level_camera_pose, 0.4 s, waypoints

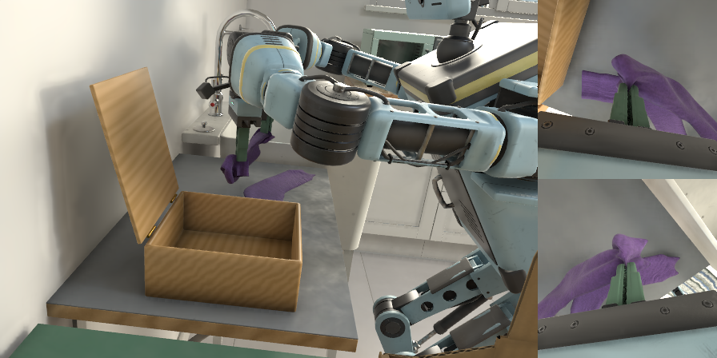R 17 275 1125, -2 100 -1, 61 2 79, 2. L -34 274 873, 0 100 0, -23 0 97, 3. Base. Camera 404, 3 35 94, 100 -9 0
R504569531498600499561502579002 L492569468500600500477500597003 B500500500

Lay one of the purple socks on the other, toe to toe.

R526584525498600499561502579001 L510586465500600500480500598000
